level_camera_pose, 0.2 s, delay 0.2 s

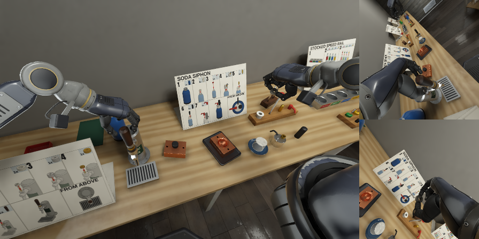R 321 346 428, 11 94 32, -54 -21 82, 8, tips 17 30 106, 18 62 108, 6 45 64, -10 42 58, -22 41 52. L -178 400 303, -1 100 -1, -95 -1 -32, 38, tips 15 -20 125, 24 -73 125, 6 -73 125, -9 -40 66, -21 -40 60. Base. Head -17 49. Camera 723, 0 75 66, 100 0 0
R580587357511594532446479582008t500500500i500500500m500500500r500500500l500500500 L456600326499600499405499468038t500500500i500500500m500500500r500500500l500500500 B500500500 E500500

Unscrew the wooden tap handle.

R580587357511594532446479582005t500502499i500495498l501499501 L456600326500600500413500549025t500494499i500508500m500509500 E501500
